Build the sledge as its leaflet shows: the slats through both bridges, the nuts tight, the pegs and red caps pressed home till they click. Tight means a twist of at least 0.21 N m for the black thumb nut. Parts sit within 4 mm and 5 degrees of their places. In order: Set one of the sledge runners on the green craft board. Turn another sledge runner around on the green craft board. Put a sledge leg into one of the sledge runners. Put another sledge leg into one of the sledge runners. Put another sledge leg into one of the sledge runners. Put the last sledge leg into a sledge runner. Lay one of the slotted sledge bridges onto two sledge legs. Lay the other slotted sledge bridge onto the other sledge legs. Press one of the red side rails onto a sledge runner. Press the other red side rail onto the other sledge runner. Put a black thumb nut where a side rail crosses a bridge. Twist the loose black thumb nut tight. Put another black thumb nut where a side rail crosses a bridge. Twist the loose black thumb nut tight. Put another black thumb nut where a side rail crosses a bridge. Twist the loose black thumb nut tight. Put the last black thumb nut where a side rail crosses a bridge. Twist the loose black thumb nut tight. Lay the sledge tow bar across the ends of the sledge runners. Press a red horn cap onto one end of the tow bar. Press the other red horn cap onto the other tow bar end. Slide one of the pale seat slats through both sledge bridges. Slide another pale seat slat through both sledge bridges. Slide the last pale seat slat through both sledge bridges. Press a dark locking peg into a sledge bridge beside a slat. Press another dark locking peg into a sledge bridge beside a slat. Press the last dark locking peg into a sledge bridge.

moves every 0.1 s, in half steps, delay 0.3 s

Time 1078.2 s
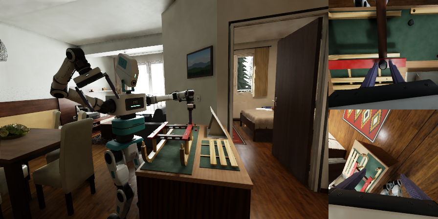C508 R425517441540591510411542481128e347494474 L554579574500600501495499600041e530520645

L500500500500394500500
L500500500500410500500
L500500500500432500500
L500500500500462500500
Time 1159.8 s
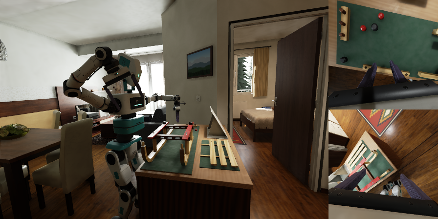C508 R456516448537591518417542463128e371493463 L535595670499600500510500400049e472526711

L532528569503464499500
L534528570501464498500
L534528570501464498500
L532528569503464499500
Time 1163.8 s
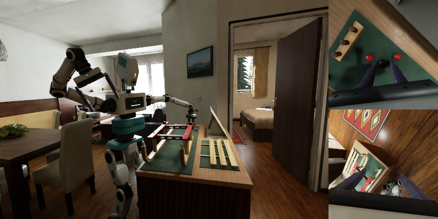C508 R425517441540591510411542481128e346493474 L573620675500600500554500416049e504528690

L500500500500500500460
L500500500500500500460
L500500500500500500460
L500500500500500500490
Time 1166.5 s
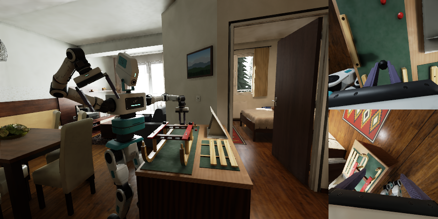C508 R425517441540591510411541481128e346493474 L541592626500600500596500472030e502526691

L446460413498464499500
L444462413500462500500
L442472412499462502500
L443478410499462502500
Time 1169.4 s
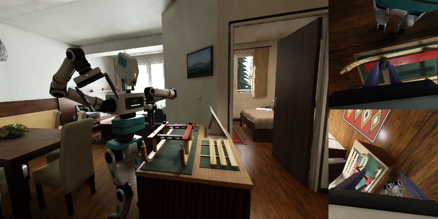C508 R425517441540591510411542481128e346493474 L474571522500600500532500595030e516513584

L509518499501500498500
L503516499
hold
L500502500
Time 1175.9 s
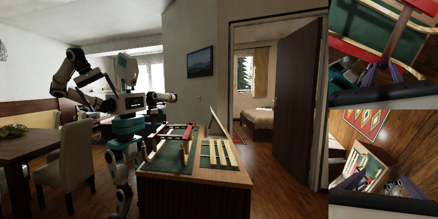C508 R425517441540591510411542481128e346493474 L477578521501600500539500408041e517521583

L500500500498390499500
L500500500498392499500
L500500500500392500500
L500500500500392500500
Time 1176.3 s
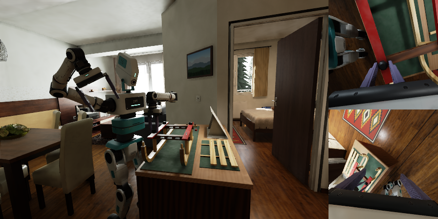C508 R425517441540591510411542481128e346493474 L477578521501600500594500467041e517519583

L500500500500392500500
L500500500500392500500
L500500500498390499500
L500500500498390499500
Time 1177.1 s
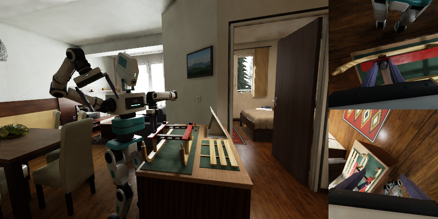C508 R425517441540591510411542481128e346493474 L477578521501600500524500597041e517516584

L500500500500456500500
L499500502500484500500
hold
L500500500
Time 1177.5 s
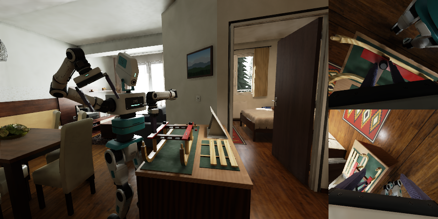C508 R425517441540591510411542481128e346493474 L477578521501600500461500592041e517514584

L500500500500500500460
hold
hold
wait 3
L500500500500502500500
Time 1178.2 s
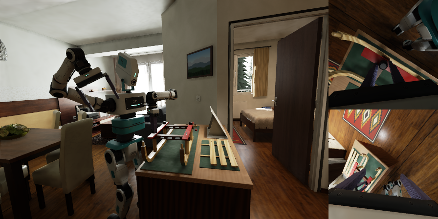C508 R425517441540591510411542481128e346493474 L477578521501600500458500591041e517514585

L500500500500522500500
L500500500500550500500
L500500500502578501500
L500500500502598501500
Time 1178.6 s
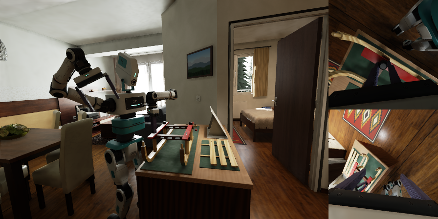C508 R425517441540591510411542481128e346493474 L477578521501600500461500592030e517514585

L500500500500606500500
L500500500502608501500
L500500500502608501500
L499500502500608500500
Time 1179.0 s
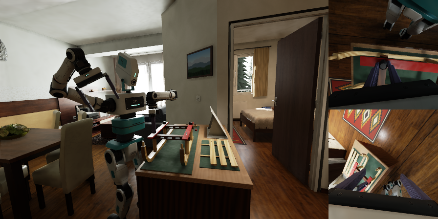C508 R425517441540591510411542481128e346493474 L477578521500600500512500599030e517515584

L499500502501608498500
L501500503503610499500
L501498503502610501500
L501498503501608498500
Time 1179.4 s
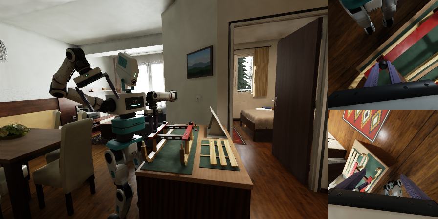C508 R425517441540591510411542481128e346493474 L477578521500600500587500549030e517518584

L503498503501608498500
L503498503503608499500
L503498503501608498500
L504498501501610498500
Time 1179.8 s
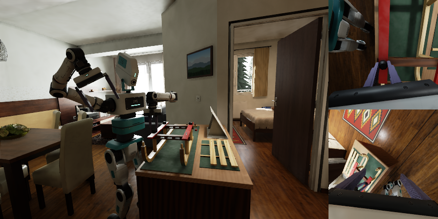C508 R425517441540591510411542481128e346493474 L477578521500600500595500469030e517520584

L504498501501610498500
L504498501501608498500
L506498502501608498500
L504498499501608498500
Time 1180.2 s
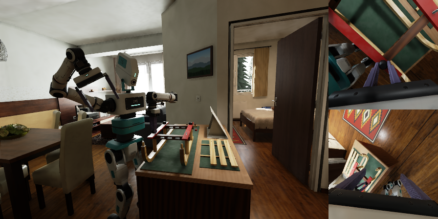C508 R425517441540591510411542481128e346493474 L476579521500600500540500408030e517521584

L504498499501608498500
L504498499501608498500
L504498499501608498500
L504498499500608500500
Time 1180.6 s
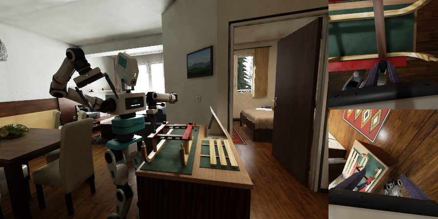C508 R425516441540591510411542481128e346493474 L476579521500600500460500408030e517522583

L505498497501608498500
L503498497501608498500
L503498497500594500500
L503498497500574500500
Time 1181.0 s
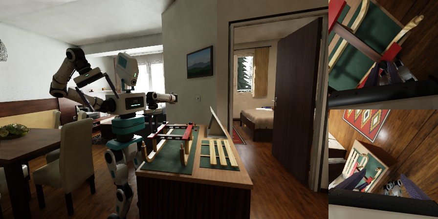C508 R425516441540591510411542481128e346493474 L477579521500600500405500468030e517523583

L503498499500544500500
L501498498500516500500
hold
hold
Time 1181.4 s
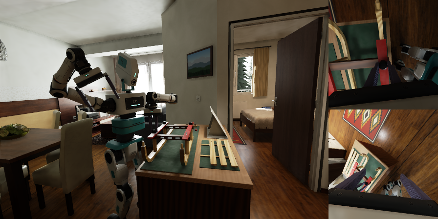C508 R425516441540591510411542481128e346493474 L477579521500600500404500527030e517523583

L501498498500500500511
hold
hold
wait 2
L500500500
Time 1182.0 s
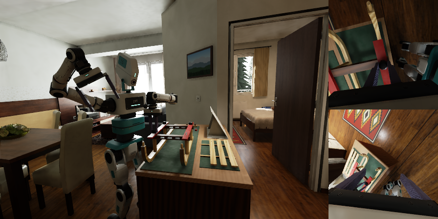C508 R425516441540591510411542481128e346493474 L477579521500600500406500535030e517523583

L500500500500490500500
L500500500500464500500
L500500500500436500500
L500500500500412500500
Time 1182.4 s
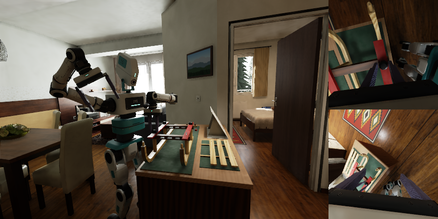C508 R425517441540591510411542481128e346493474 L477578521500600500406500533041e517523583

L500500500500396500500
L500500500501392498500
L500500500501392498500
L500500500498392499500
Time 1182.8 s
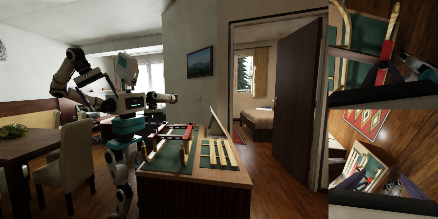C508 R425517441540591510411542481128e346493474 L477578521500600500405500470041e517522583

L500500500498390499500
L500500500500390500500
L500500500499392502500
L500500500497392501500
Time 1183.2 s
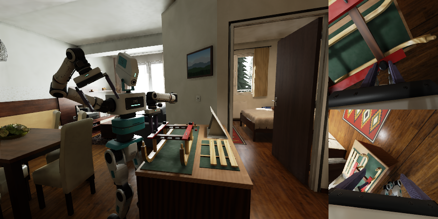C508 R425517441540591510411542481128e346493474 L477578521501600500449501414041e517522583

L500500500498392499500
L500500500500392500500
L500500500500392500500
L500500500500390500500
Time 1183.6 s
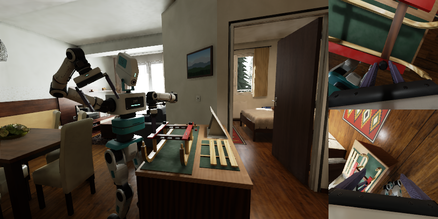C508 R425517441540591510411542481128e346493474 L477578521501600500529500404041e517521584

L500500500500390500500
L500500500500392500500
L500500500498392499500
L500500500498392499500
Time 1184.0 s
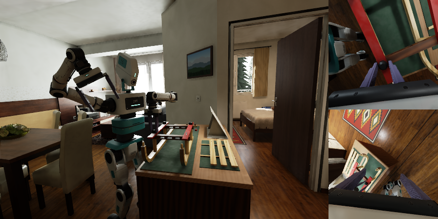C508 R425517441540591510411542481128e346493474 L477578521501600500591500458041e517519584

L500500500500392500500
L500498500500392500500
L500498500500392500500e500498500
L500500500500390500500
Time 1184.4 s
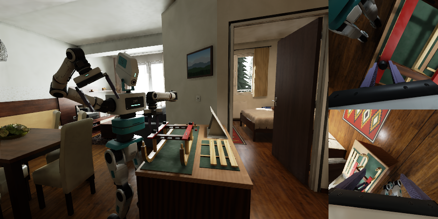C508 R425517441540591510411542481128e346493474 L477578521501600500592500538041e517518584

L500502500500390500500
L500500500500392500500
L500500500500398500500
L500500500500416500500
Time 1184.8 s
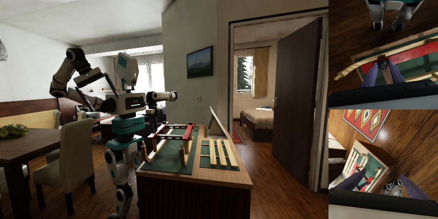C508 R425517441540591510411542481128e346492474 L477578521500600500533500594041e517517584

L500500500500440500500
L500500500500470500500
hold
hold
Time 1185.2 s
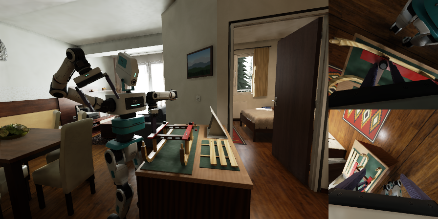C508 R425517441540591510411542481128e346493474 L477578521500600500465500594041e517515584

L500500500500500500460
hold
hold
hold
L500500500500502500500
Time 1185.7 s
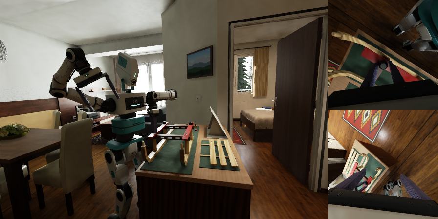C508 R425517441540591510411542481128e346493474 L477578521500600500457500590037e517514584

L500500500500524500500
L500500500500550500500
L500500500500578500500
L500500500500598500500
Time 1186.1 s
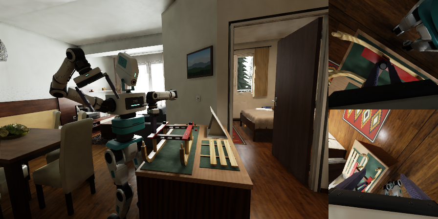C508 R425517441540591510411542481128e346493474 L477578521500600500458500591030e517514584

L500500500500606500500
L500500500500608500500
L500500500500608500500
L500500500500610500500
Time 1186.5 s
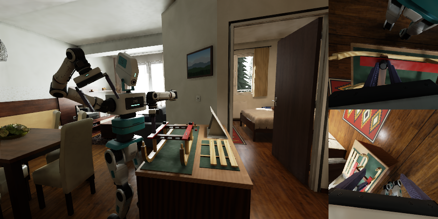C508 R425517441540591510411542481128e346493474 L477578521500600500512500599030e517516584

L501498503500610500500
L501498503500608500500
L501498503501608498500
L501498503500608500500
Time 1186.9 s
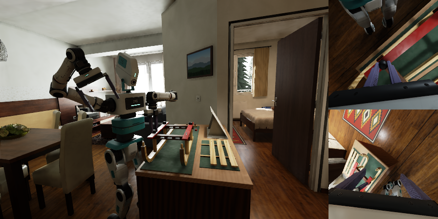C508 R425517441540591510411542481128e346492474 L477578521500600500581500558030e517518584

L501498503502608501500
L501498503501610498500
L504498501500610500500
L504498501503608499500
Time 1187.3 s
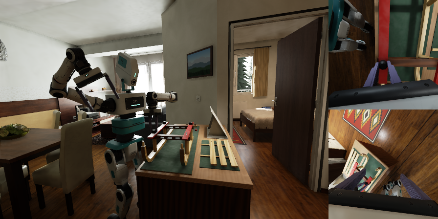C508 R425517441540591510411542481128e346492474 L477579521500600500598500479030e517520584

L504498501501608498500
L504498501501608498500
L504498501501608498500
L504498501501608498500
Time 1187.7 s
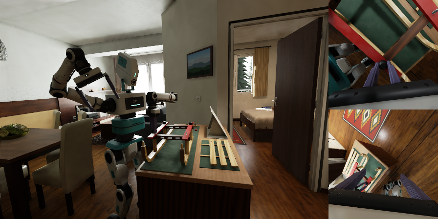C508 R425517441540591510411542481128e346492474 L477579521500600500550500413030e517521583

L504498499501610498500
L504498499501610498500
L504498499501608498500
L503498499501608498500
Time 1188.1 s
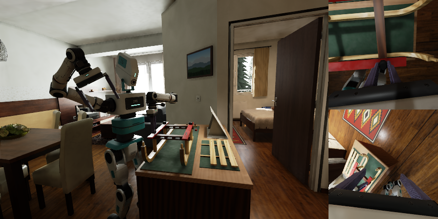C508 R425517441540591510411542481128e346492474 L477579521500600500470500405030e517522583

L503498499501608498500
L503498499501608498500
L503498499501594498500
L503498499501574498500
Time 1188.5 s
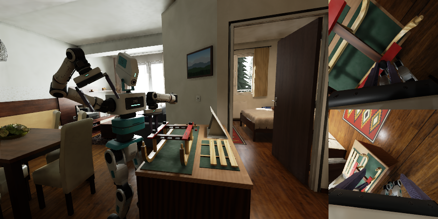C508 R425517441540591510411542481128e346492474 L477579521500600500409500459030e517523583

L503498499501544498500
L501498498501516498500
hold
hold
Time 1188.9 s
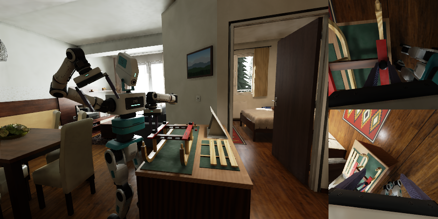C508 R425516441540591510411542481128e346492474 L477579521500600500405500531030e517523583

L501498498501500498511
hold
hold
L500498500
L500500500500488500500
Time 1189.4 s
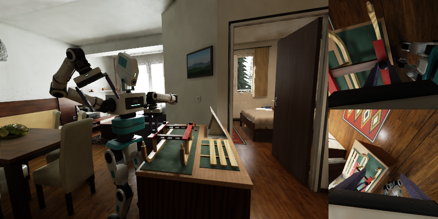C508 R425516441540591510411542481128e346492474 L477579521500600500406500535030e517523583

L500500500500464500500
L500500500500436500500
L500500500500412500500
L500500500500398500500
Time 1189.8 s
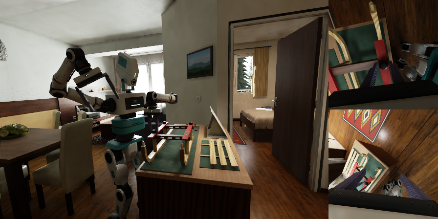C508 R425517441540591510411542481128e346492474 L477578521501600500404500528041e517523583

L500500500500392500500
L500500500500390500500
L500500500498392499500
L500500500498392499500
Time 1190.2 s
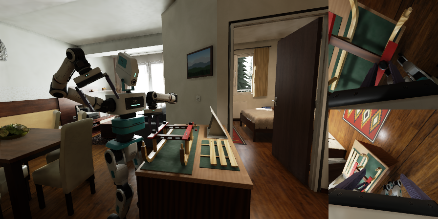C508 R425517441540591510411542481128e346493474 L477578521501600500408501460041e517522583

L500500500500390500500
L500500500500390500500
L500500500500392500500
L499500502500392500500
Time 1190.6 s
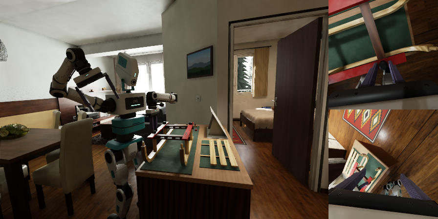C508 R425517441540591510411542481128e346493474 L477578521501600500468500405041e517521583

L500500500498392499500
L500500500498392499500
L500500500498392499500
L500500500500392500500
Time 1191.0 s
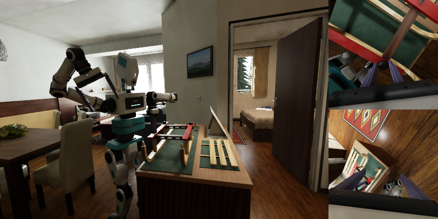C508 R425517441540591510411542481128e346493474 L477578521501600501548500413041e517520583

L500500500499390502500
L500500500498390499500
L500500500500392500500
L500500500500392500500
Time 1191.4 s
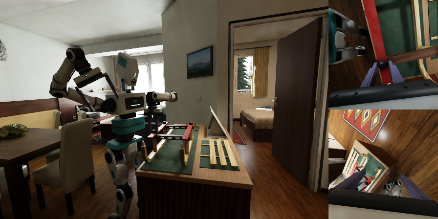C508 R425517441540591510411542481128e346492474 L477578521501600500597500477041e517519583

L500500500500392500500
L500500500500392500500e500500500
L500500500500392500500
L500500500500392500500
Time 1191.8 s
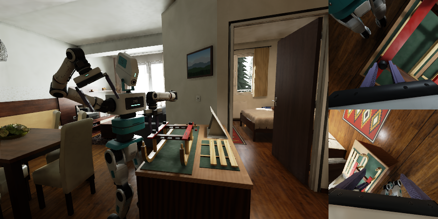C508 R425517441540591510411542481128e346492474 L477578521500600500576500565041e517517584

L500498500499390497500
L500500500501398498500
L500500500500416500500
L500500500500440500500
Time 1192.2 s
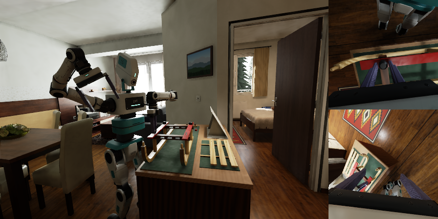C508 R425517441540591510411542481128e346493474 L477578521500600500514500599041e517517584

L500500500500470500500
hold
hold
L500500500500500500460
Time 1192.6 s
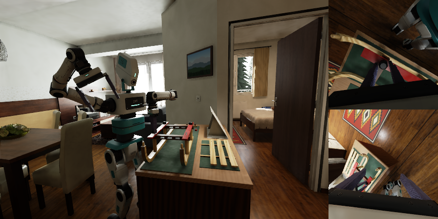C508 R425517441540591510411542481128e346493474 L477578521501600500459500591041e517515584

hold
hold
hold
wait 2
L500500500500502500500
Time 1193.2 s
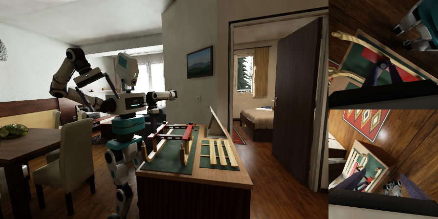C508 R425517441540591510411542481128e346493474 L477578521501600500458500591030e517515584

L500500500500524500500
L500500500500550500500
L500500500500576500500
L500500500500598500500
L500500500500606500500
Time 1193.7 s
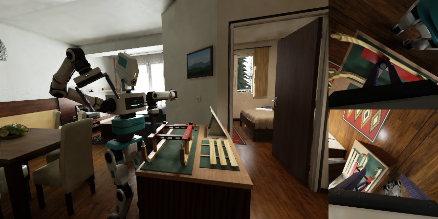C508 R425517441540591510411542481128e346493474 L477578521501600500465500594030e517515584

L500500500500608500500
L500500500502610501500
L500500500502610501500
L500500500502608501500
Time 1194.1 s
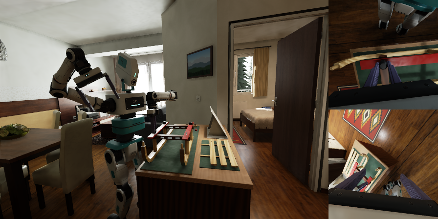C508 R425517441540591510411542481128e346493474 L477578521501600500532500595030e517517584

L501500503502608501500
L501498503502608501500
L501498503503608499500
L501498503503610499500
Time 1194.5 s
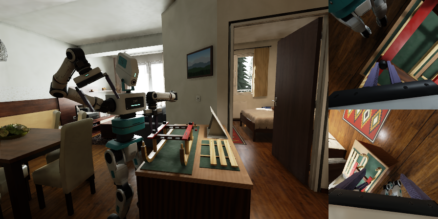C508 R425517441540591510411542481128e346493474 L477578521501600499592500540030e517518584

L502498501503610499500
L502498501503608499500
L504498501503608499500
L504498501501608498500
